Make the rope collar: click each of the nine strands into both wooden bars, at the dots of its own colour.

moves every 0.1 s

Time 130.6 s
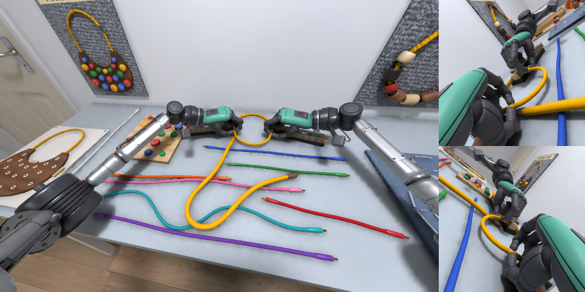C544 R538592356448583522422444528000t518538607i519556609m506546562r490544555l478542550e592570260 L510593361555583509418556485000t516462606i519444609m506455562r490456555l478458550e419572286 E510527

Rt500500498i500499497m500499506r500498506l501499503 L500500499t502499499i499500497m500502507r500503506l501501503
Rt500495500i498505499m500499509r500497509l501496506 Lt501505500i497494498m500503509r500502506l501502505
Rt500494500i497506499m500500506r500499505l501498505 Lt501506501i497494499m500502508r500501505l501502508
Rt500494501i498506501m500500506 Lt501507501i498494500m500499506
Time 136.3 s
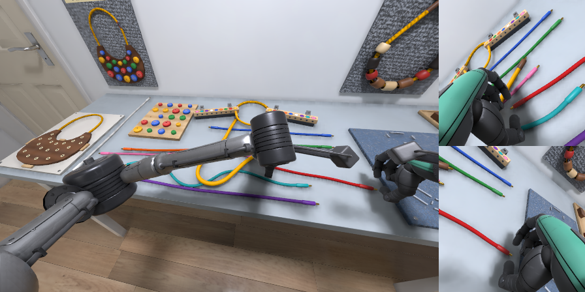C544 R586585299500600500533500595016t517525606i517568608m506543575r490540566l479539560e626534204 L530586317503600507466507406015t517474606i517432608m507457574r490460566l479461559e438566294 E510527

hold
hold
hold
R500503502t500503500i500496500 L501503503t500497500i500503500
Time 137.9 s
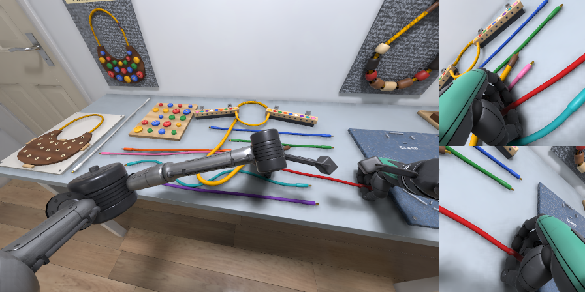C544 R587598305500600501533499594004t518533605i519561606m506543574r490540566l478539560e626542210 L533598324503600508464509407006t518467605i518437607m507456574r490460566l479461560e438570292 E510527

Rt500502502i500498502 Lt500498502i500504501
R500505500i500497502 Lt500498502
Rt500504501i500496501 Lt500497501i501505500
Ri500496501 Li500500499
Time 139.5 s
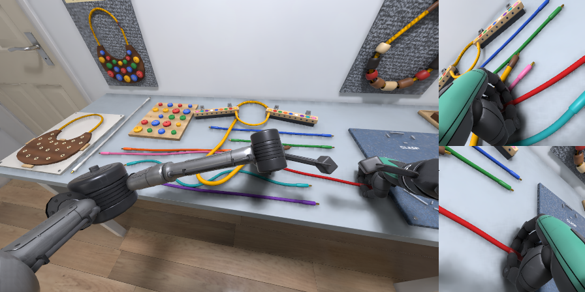C544 R587598305500600501533499594000t518538604i519557606m507543566r490540558l479540553e626542210 L533598324504600508465509407000t518459604i518439606m507456568r490460561l479460555e438570292 E510527

Rm500500497l500501498 Li502512495m500500497l500500498
Lm500500497r500499497l500500498
Rm500501498r500501499l500501498 Lt501492495m500500497l500499498
hold
Lt501491495m500499498r499499499l500499499
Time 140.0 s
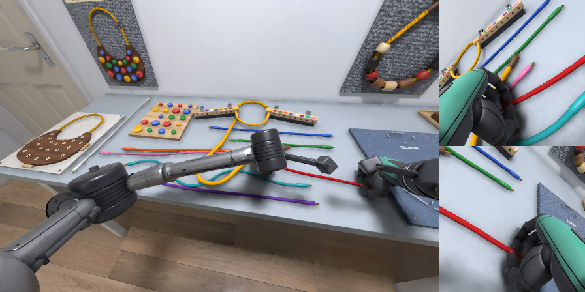C544 R587598305500600501533499594000t518538604i519557606m507544563r490542557l478542551e626542210 L533598324504600508465509407000t518459604i518440606m507456564r490459557l479459552e438570292 E510527

Rm500501499r499501499
hold
Li503513494r500499499l500499499
hold
R500504499t502515492i503485492m500500501r500501500 L499506498t502487492i503517491r500499499
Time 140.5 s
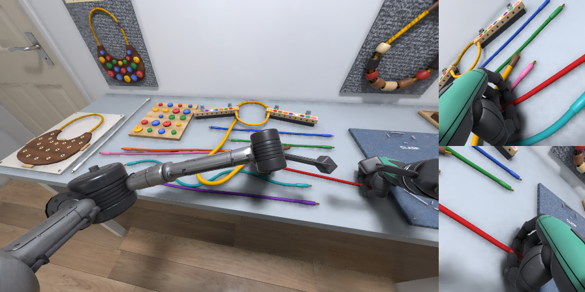C544 R588598305501600501533499594000t518538604i519557606m507545562r490542556l478542551e626542210 L533598325504600509465509407000t518459604i521440607m507455563r490458556l478458551e438570292 E510527

R500501499t503521487i504480487 L501503498t503481486i502522486r500499500
R499496500i505479486 L500498499
R498487501t503521486 L497489501t504480486
R494476504500499501500t504522485i505478484m500500499 L495478503499501500500i504522485e497488506
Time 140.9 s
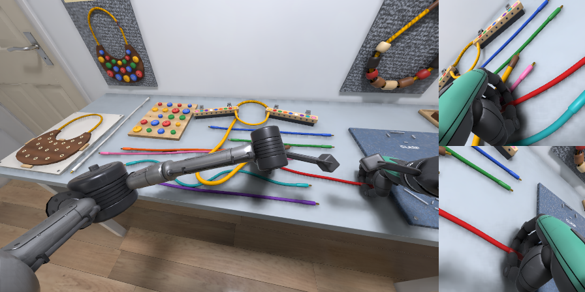C544 R587595305500600500533500594000t517539605i519556607m507545563r490543556l478542551e626542210 L532596324503600507464508407000t517459604i519441607m507455563r490457556l478458551e438569292 E510527

R488466510501496501500 L493467507500503499500t505479485
R483462515502494501500 L489461511501504498500i505523484
R479460519503492502500 L486460514501505498500
R477464520503490503500 L486464514501507497500
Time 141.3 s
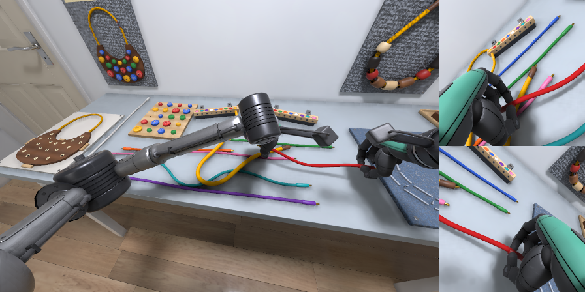C544 R581581310498600503526498596000t517539605i519556607m507545562r490543556l478542551e625545216 L529582328505600508460509409000t518459605i519442607m507455563r490457556l478458551e435563294 E510527

R478473519505487503500 L487474513502509496500
R480485517506485503500 L488485512503511494500
R483494515507483504500 L488494511503512494500t504478484
R484499515507481505500 L489498511503513494500
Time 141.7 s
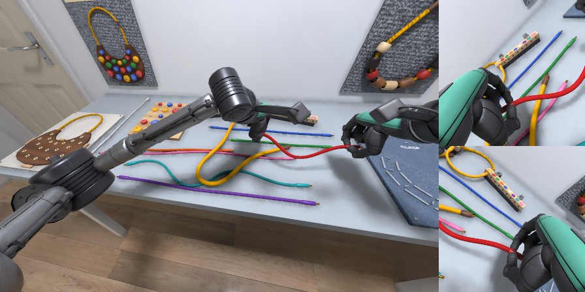C544 R572573318493599509507491599000t517539605i519556607m507545562r490543556l478542551e624548222 L524574333513599510448516416000t518460605i518442607m507455563r490457556l478458551e426562293 E510527

R484501514508481505500 L490500510503514493500e474502490
R484500514508481505500 L490501510503514493500e475501490
R484500514508481505500 L490501510503514493500
R484501514507481505500e498506506 L490501511503513493500
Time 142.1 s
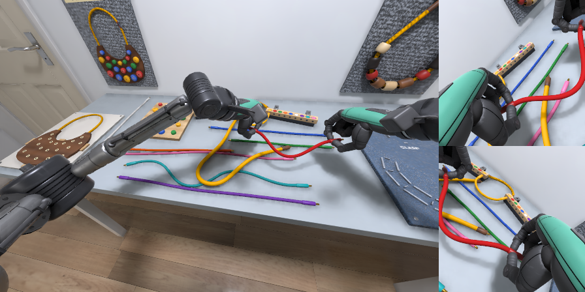C544 R566573324483597516481481596000t517539605i519556607m507545562r490543556l478542551e623550223 L521574337524596511435524428000t518459605i518442607m507455563r490457556l478458551e417563289 E510527

R484501515507481505500 L490500511503513493500
R484500515508481505500 L490500511503513493500
R484500515508481505500 L490500510503514493500
R485500514507481505500 L489501511503514494500
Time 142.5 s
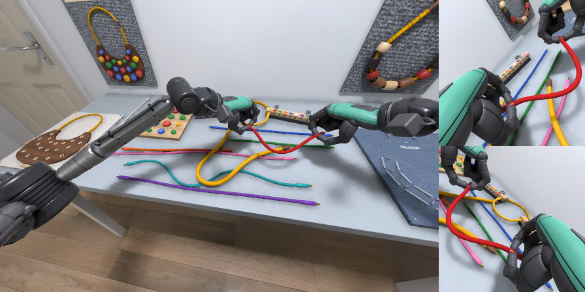C544 R559573330471594520458469586000t517539605i519556607m507545562r490543556l478542551e621554227 L517574342535593509425534442000t518459605i518442607m507455563r490457556l478458551e410563286 E510527

R485501515507481505500 L490500511504514494500
R484501515508481505500 L490500511504513493500
R482501516508481505500 L489501511503513493500
R481500517508481504500 L488500512503513493500
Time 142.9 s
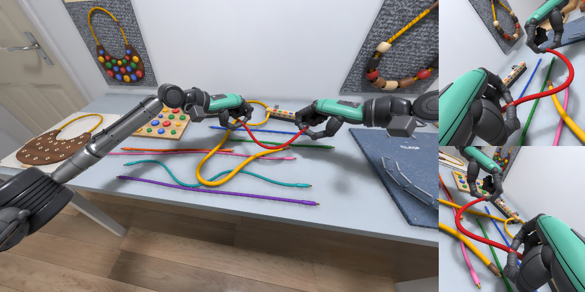C544 R552573336459589520440458568000t517539605i519556607m507545562r490543556l478542551e615561236 L513574346545589506420543459000t518459605i518442607m507455563r490457556l478458551e409565284 E510527

R480500519508481504500 L487500514503514493500
R478500520507481504500 L487500515504514493500
R477500520507482504500 L487500515504513494500
R478500519507483504500 L488500513503512494500
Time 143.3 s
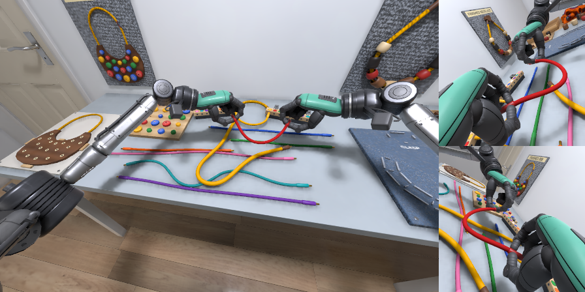C544 R543573344449585516428448546000t517539605i519556607m507545562r490543556l478542551e605566250 L508574352554584501418552476000t518459605i518442607m507455563r490457556l478458551e412568285 E510527

R484500514505488503500 L490500509502509496500
R490500509503492502500 L494499505502506497500
R496499503 L497499502
hold
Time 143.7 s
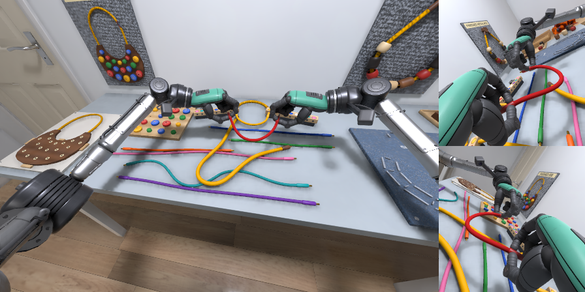C544 R538573348444582513425443534000t517539605i519556607m507545562r490543556l478542551e597567257 L505574355558582498419557485000t518459605i518442607m507455563r490457556l478458551e416568286 E510527

hold
hold
R500500500
hold
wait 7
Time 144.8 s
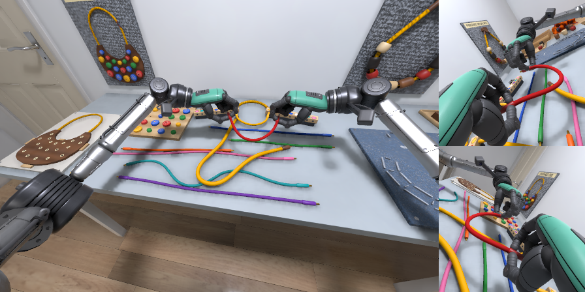C544 R538573348445582514425444534000t517539605i519556607m507545562r490543556l478542551e597567257 L505574355557582498419556485000t518459605i518442607m507455563r490457556l478458551e416568286 E510527

hold
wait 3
B504500500
B511500500
B519500500
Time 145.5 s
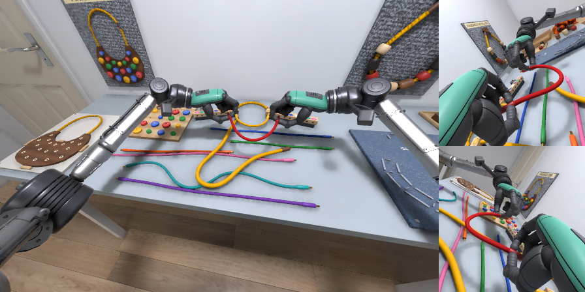C544 R538573349445582514425443534000t517539605i519556607m507545562r490543556l478542551e597567257 L505574355557582499419557485000t518459605i518442607m507455563r490457556l478458551e416568286 E510527

B525500500
B530500500
B533500500
B532500500
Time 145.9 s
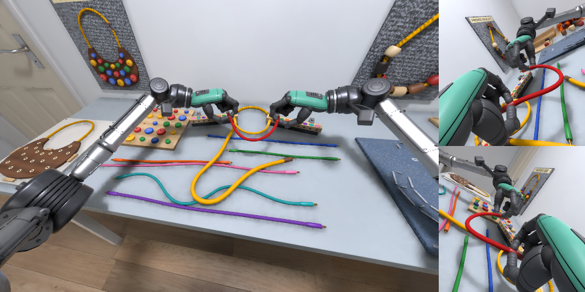C544 R538573348445582514425444534000t517539605i519556607m507545562r490543556l478542551e597567255 L505574355557582498419556485000t518459605i518442607m507455563r490457556l478458551e415568284 E510527

B529500500
B525500500
B519500500
B511500500
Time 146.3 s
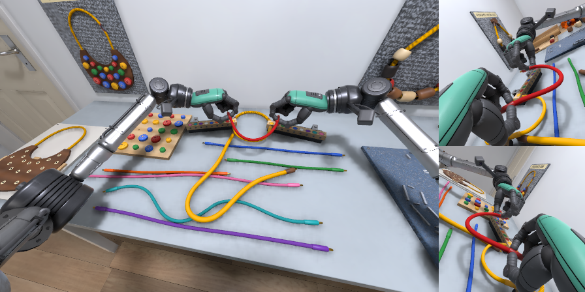C544 R538573348445582513425444534000t517539605i519556607m507545562r490543556l478542551e597567256 L505574354557582498419556485000t518459605i518442607m507455563r490457556l478458551e416568285 E510527

hold
hold
hold
hold
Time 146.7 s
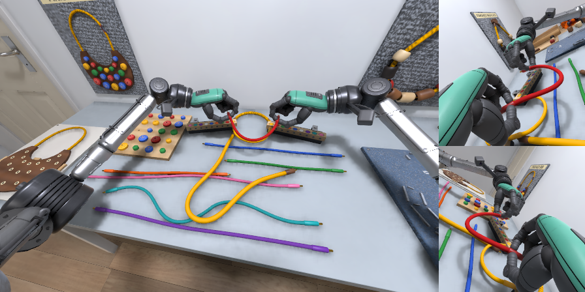C544 R538573348445582514425444534000t517539605i519556607m507545562r490543556l478542551e597567258 L505574355557582498419556485000t518459605i518442607m507455563r490457556l478458551e416568286 E510527

hold
hold
hold
hold
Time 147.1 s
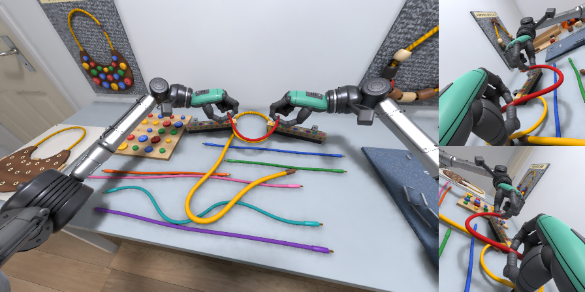C544 R538573348445582514425444534000t517539605i519556607m507545562r490543556l478542551e597567257 L505574355557582498419556485000t518459605i518442607m507455563r490457556l478458551e416568286 E510527

hold
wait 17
R500505501 L500505501
R501511502 L500512502
R502522504 L500522504
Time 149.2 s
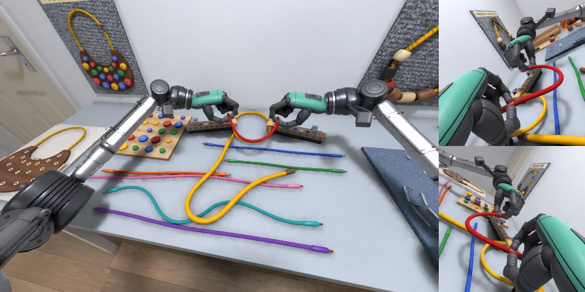C544 R538575349445582514425444534000t517539605i519556607m507545562r490543556l478542551e597567257 L505576355557582498419556485000t518459605i518442607m507455563r490457556l478458551e416569286 E510527

R502528505 L500528506
R503530506 L500530508
R503525507 L500526508
R503518506 L499517507
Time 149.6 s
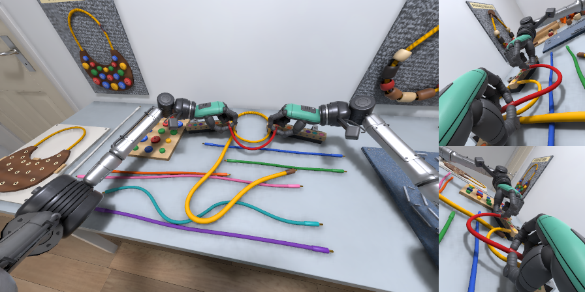C544 R539586351444582514425443534000t517539605i519556607m507545562r490543556l478542551e594570258 L505587358557582498419556485000t518459605i518442607m507455563r490457556l478458551e420572285 E510527

R502511504 L499510505
hold
hold
hold
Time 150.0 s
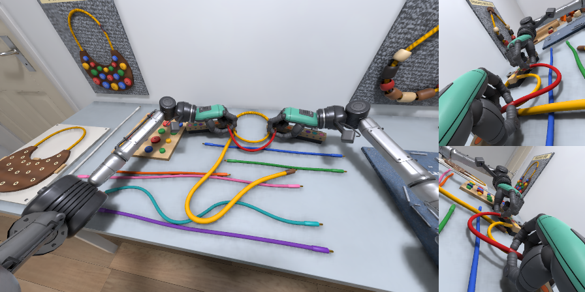C544 R539589352445582514425444534000t517539605i519556607m507545562r490543556l478542551e592571259 L505590359557582498419556485000t518459605i518442607m507455563r490457556l478458551e421573286 E510527

hold
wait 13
R500500500500499500500
hold
hold
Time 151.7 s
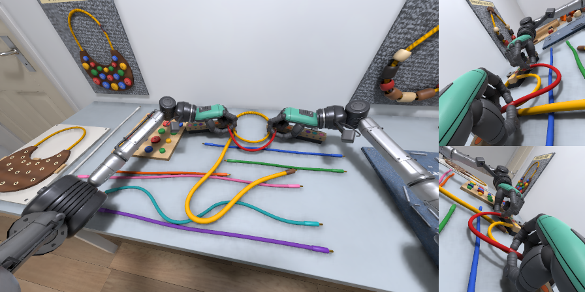C544 R540589352444582513424444533000t517539605i519556607m507545562r490543556l478542551e592571259 L505590359557582498419556485000t518459605i518442607m507455563r490457556l478458551e421573286 E510527

hold
hold
hold
hold
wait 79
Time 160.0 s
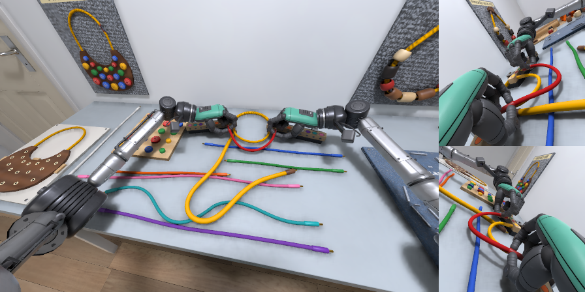C544 R540589352444582513424444533000t517539605i519556607m507545562r490543556l478542551e592571259 L505590359557582498419556485000t518459605i518442607m507455563r490457556l478458551e421573286 E510527

R501503501501502500500 L499504502500506500500
R501506502501504500500 L499508504499511500500
R502507503501504500500 L500508504499510499500
R502504503 L500504503
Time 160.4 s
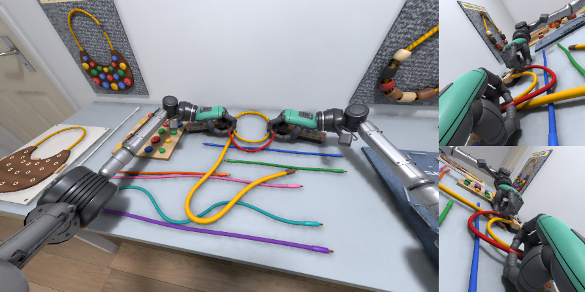C544 R540591354445582516426443536000t517539605i519556607m507545562r490543556l478542551e592572258 L505593360557582491418557493000t518459605i518442607m507455563r490457556l478458551e427570289 E510527

R502501503 L499501503
R501499503 L499499504
R502499505 L499500505
R503499506 L500500506
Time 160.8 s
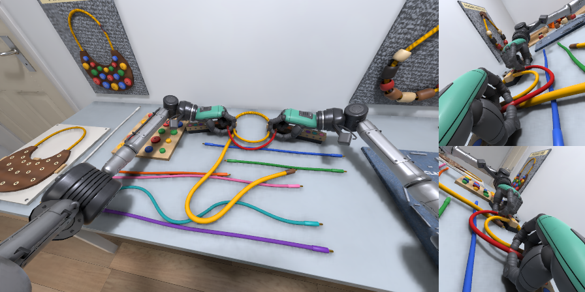C544 R541592355445582516426443536000t518539605i519556607m507545562r490543556l478542551e591571259 L505593362557581491418557494000t518459605i518442607m507455563r490457556l478458551e429569290 E510527

hold
hold
hold
L499500502
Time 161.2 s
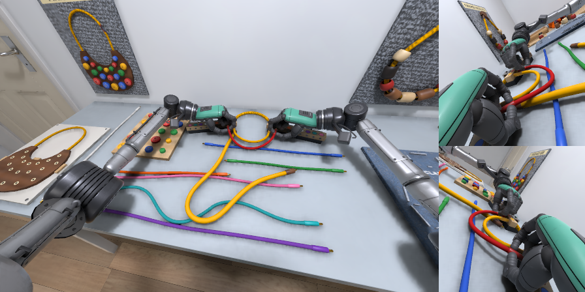C544 R541591356445582517426443536000t518539605i519556607m507545562r490543556l478542551e591571260 L505593363557582491418557494000t518460605i518442607m507455563r490457556l478458551e430568291 E510527

R501500501
hold
hold
hold
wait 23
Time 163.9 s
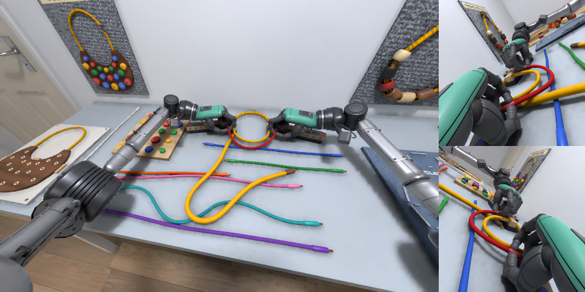C544 R541592356445582517426443536000t518539605i519556607m507545562r490543556l478542551e591571260 L505593363557582491418557494000t518460605i518442607m507455563r490457556l478458551e430568291 E510527

hold
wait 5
R502500502500499499500 L497500503501501501500
R504500503501498499500 L496500504502502501500
R505500504502499499500 L496500506502501500500
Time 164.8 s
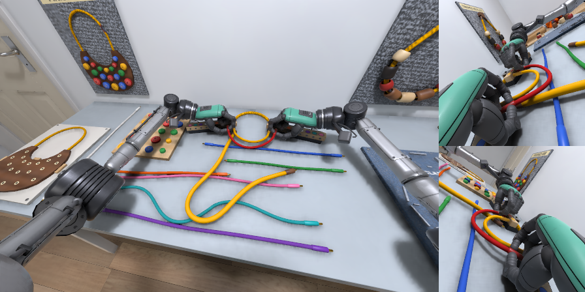C544 R541592356445582516425443534000t518539605i519556608m507545562r490543556l478542551e590570261 L504593363556582491417556497000t518459605i519442608m507455563r490457556l478458551e431568292 E510527

R505500505503501499500t503523484i505477483 L496500507503499500500
R505500506504503498500 L497500508504497500500
R505500506506505497500 L497501507506495501500
R505499506505505497500 L497500507505495500500
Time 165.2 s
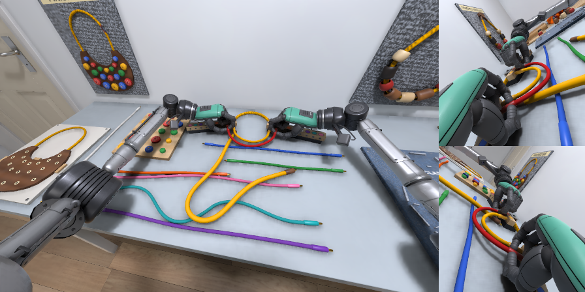C544 R542592358449583523424444533000t518539605i519556608m507545562r490543556l478542551e591571260 L504593365556583498417556498000t519459605i519442608m507455563r490457556l478458551e430569291 E510527

R504500505504503498500 L497500506504496500500
Rt503523483i505476481
R504499504 L496500506501498500500
hold
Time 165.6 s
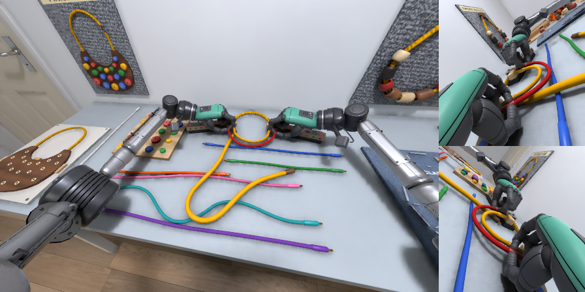C544 R542592358450583526424444532000t518539605i519556608m507545562r490543556l478542551e592572259 L504593365556583502417556498000t519459605i519442608m507455563r490457556l478458551e428570290 E510527

hold
R502499502t503522485i505477483 L498500503500499500500t502479485i504522485m500500499r500499499
R500499500500500500500t502518489i504481487r500501499 L500499500500500500500t502483488i504519488
R500500499t501514492i503484490m500501499l500501499 L500500499t501487492i503515492m500500498
R500500498t501512493i503486492 L500500498t500489493i502513493m500500499
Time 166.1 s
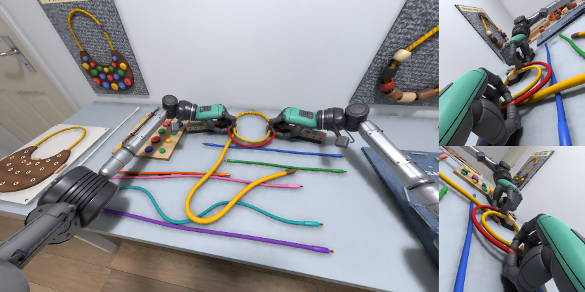C544 R542592357450583526424444532000t518538606i519556608m507545562r490544556l478542550e592572258 L504593364556583502417556498000t519460606i518442608m507455562r490456556l478458551e427570289 E510527

Rt501508495i502491494m500499502r500499501l500499501 Lt500493496i502509495m500501502r500501501l500500501
Rt500500499i500499498m500499506r500499504l501498505 Lt500502499i501502498m500502508r500503506l501501503
Rt500494501i499505499m500499509r500497509l501497507 Lt499507501i499497500m500501507r500502505l501502505
Rt500493502i499506500m500500506r500498505 Lt500508501i499496500m500502508r500502508l501502507
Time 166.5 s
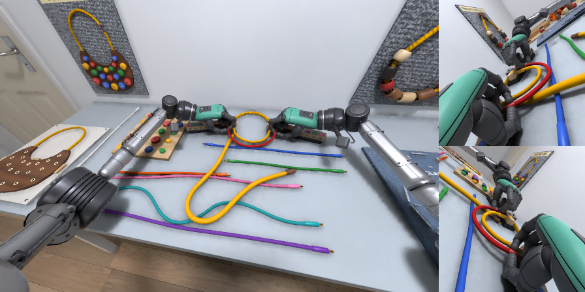C544 R542592357450583526424444532000t517536606i518558608m507544567r490542560l478540554e592572258 L504593364556583502417556498000t518463605i519441608m507457568r490459560l479459553e427571289 E510527

Ri499506500r500499503 Lt500508501i499496500m499500506
Rt500498500i500503500m500500502r500500502l500500502 L500499500t500503500r500501504l500501504
Ri500500499 Lr500500502
Ri500499500m500499504r500500502 Lm500499501
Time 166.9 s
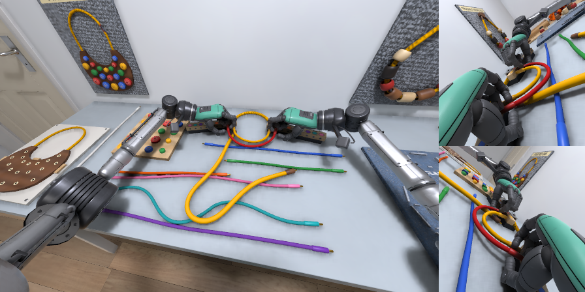C544 R542592357450583526424444532007t517531607i518563608m507544571r490541564l478539558e592572257 L504593364556583502417556498007t518469606i518437608m506457573r490460566l479461559e427571289 E510527

R501497499r500500502l501500502e503496500 L498497500i500501500
R502494497e506496499 L497494498
R503487492r500499501 L494487494e487498498
R504484486 L493484489500499500500e480499495
